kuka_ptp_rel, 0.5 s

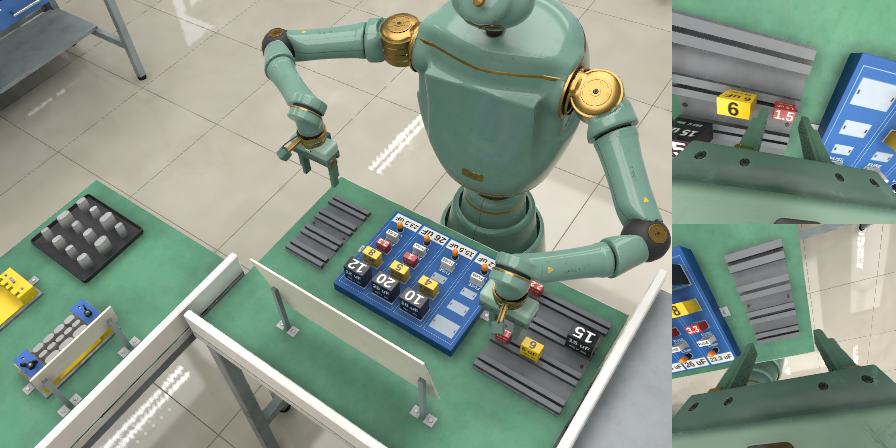R joints 91 69 -80 126 127 -114 98, 396 -296 165, 0 0 -100, -6 -100 0, 80. L joints 61 44 -55 98 108 -124 84, 501 259 60, -1 0 -100, -6 -100 0, 43. Torso joints 293. Base. Camera 1229 506 1333, -47 -44 -76, -57 81 -12

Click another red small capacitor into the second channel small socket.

L: PTP_REL {A1 -2.67, A2 -1.14, A3 0.50, A4 -2.01, A5 -4.57, A6 3.13, A7 -3.08}
